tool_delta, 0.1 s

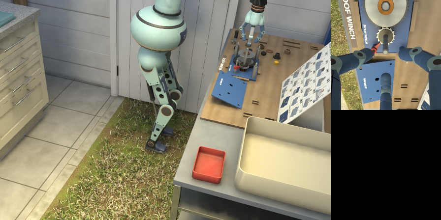R 463 726 1593, 0 100 0, 69 0 -72, 44, tips 0 -30 146, 26 15 146, -26 15 146. Base. Camera 1755, 5 59 80, 100 -8 0

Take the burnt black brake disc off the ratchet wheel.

R500500531t500500500i500500500m500500500 B500500500
